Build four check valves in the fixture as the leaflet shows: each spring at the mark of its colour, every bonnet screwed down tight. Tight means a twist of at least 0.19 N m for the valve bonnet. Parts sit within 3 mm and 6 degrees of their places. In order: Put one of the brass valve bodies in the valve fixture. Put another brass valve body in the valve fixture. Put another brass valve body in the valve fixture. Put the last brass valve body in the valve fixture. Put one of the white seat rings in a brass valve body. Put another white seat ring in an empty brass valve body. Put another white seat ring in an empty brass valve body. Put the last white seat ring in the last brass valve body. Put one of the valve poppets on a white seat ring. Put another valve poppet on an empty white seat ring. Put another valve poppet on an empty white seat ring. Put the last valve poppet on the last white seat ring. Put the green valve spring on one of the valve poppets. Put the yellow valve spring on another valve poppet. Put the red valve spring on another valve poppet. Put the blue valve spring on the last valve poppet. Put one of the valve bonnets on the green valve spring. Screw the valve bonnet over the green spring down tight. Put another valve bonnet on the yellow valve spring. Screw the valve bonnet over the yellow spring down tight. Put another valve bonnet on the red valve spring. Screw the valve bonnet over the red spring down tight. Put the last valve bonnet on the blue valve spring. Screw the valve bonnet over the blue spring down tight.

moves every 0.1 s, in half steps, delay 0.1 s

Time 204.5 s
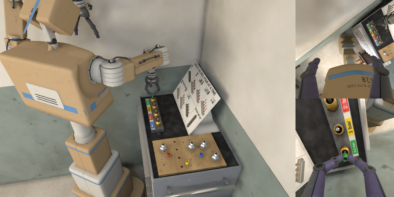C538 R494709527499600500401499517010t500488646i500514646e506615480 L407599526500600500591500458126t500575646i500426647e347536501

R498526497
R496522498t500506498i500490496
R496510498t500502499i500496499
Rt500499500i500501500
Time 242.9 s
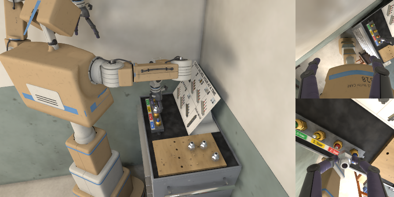C538 R499705484500600500560500420029t500477645i500523646e526613446 L407599527500600500591500458126t500575646i500426647e347536501

R485496604502442499500
R485498604502444499500
R486500602502444499500
R486500595502448499500
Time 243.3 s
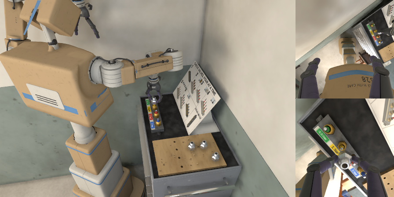C538 R496705506500600499587500451029t500477645i500523646e518612465 L407599527500600500591500458126t500575646i500426647e347536501

R488502584503456500500
R489504563503472500500
R494508542
R496508521
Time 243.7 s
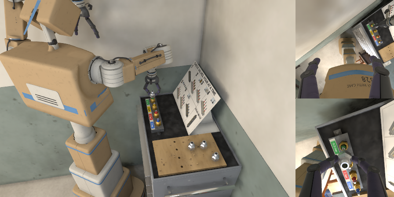C538 R494706524499600499598501480029t500477645i500523646e508613478 L407599527500600500591500458126t500575646i500426647e347536501

R496508505
hold
R498500497
hold
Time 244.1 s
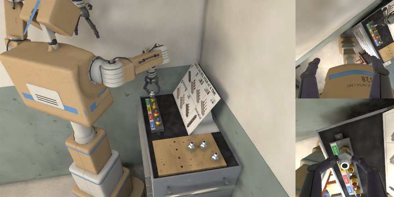C538 R494708527500600500598500481029t500477645i500523646e506614481 L407599526500600500591500458126t500575646i500426647e347536501

hold
R497514500
R497532500
R497530500
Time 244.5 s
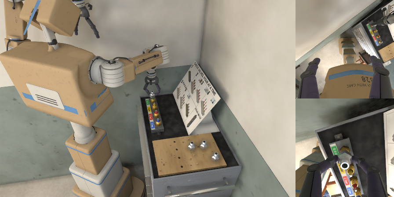C538 R494711527500600500598500481029t500477645i500523646e505615481 L407599526500600500591500458126t500575646i500426647e347536501

R496516501
R497508500
R496504498
R496500498
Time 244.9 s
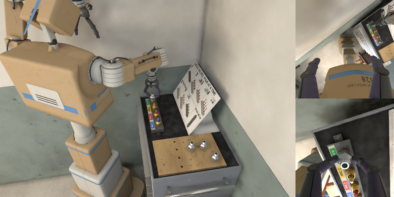C538 R494716527500600500598500481029t500477645i500523646e504618482 L407599526500600500591500458126t500575646i500426647e347536501

hold
hold
R496498498500546500500
R499498498500592500500
R499498498500614500500
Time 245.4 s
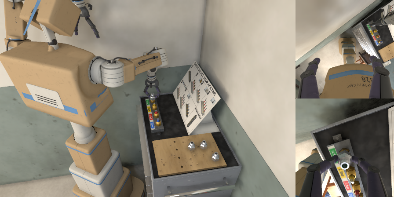C538 R494716527500600500595500470029t500477645i500523646e504619482 L407599526500600500591500458126t500575646i500426647e347536501

R499498498500618500500
R498498497500620500500
R498498497500618500500
R498498497500618500500
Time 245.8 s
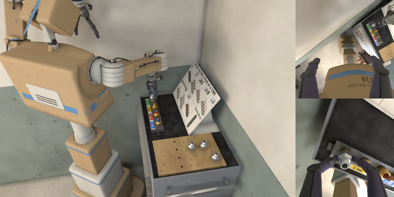C538 R494716527500600500544500410029t500477645i500523646e504623480 L407599526500600500591500458126t500575646i500426647e347536501

R498498497500618500500e497512500
R498498497500616500500
R496498498500616500500e496500505
R496498498500618500500
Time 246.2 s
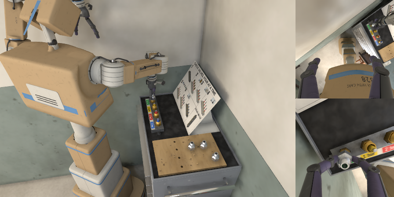C538 R494716527500600500463500407029t500477645i500523646e504626479 L407599526500600500591500458126t500575646i500426647e347537501

R496498498500616500500e496500505
R496498498500618500500e496498505
R496498498500618500500e498496504
R496498498500618500500e498498504
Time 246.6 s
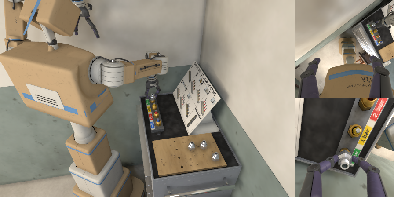C538 R494716526500600500406500465029t500477645i500523646e504626479 L407599526500600500591500458126t500575646i500426647e347536501

R496498498500618500500e496502505
R496498498500618500500e495504506
R496498498500618500500e494500509
R497498500500614500500
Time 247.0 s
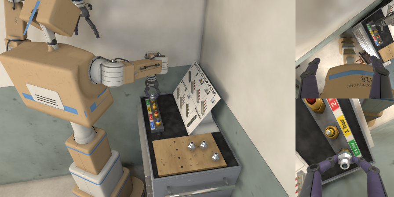C538 R494716526500600500407500538029t500477645i500523646e505626479 L407599526500600500591500458126t500575646i500426647e347537501

R497498500500616500500e493504508
R497498500500618500500e495498506
R497498500500618500500
R497498500500618500500e493502508
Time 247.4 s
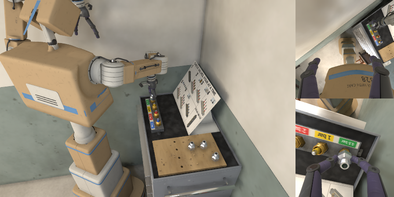C538 R494716527500600500475500597029t500477645i500523646e504626479 L407599526500600500591500458126t500575646i500426647e347537501

R497498500500618500500
R497498500500616500500e494506505
R497500500500610500500t500521492i500469487
R497498500500570500500t500507498i500489497
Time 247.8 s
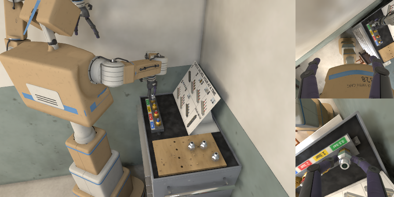C538 R494716527500600500555500584029t500477645i500522645e504627479 L407599526500600500591500458126t500575646i500426647e347537501

R496496498500528500500t500499500i500501500
Rt500497500i500503500
Rt500495500i500504500
Rt500492500i500507500
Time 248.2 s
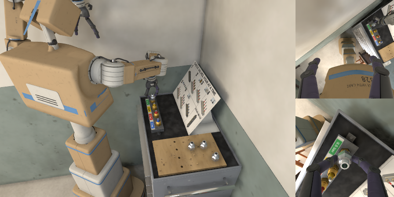C538 R494716527500600500578500562034t500475645i500525646e503628479 L407599527500600500591500458126t500575646i500426647e347537501

Ri500507500
Rt500497501i500505501
hold
hold
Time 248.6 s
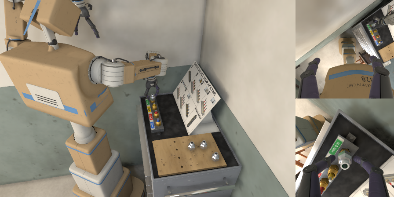C538 R494716527500600500578500562048t500468646i500532647e503628479 L407599526500600500591500458126t500575646i500426647e347537501

R498496497
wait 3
R496498498500452500500
R498498497500402500500
R498496497500378500500
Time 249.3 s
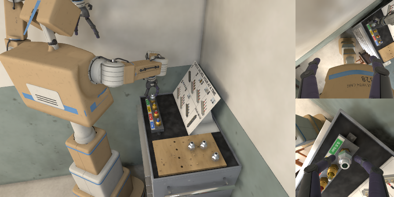C538 R494716527500600500571500571048t500468646i500532647e503628479 L407599526500600500591500458126t500575646i500426647e347537501

R498496497500378500500
R498496497500378500500e499476508
R498496497500380500500
R497496500500378500500
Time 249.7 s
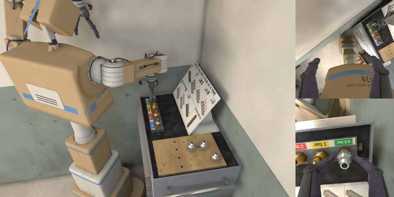C538 R494716527500600500491500600048t500468646i500532647e504624480 L407599526500600500591500458126t500575646i500426647e347537501

R496496498500378500500
R496496498500380500500
R498496497500378500500e496476508
R498498497500378500500
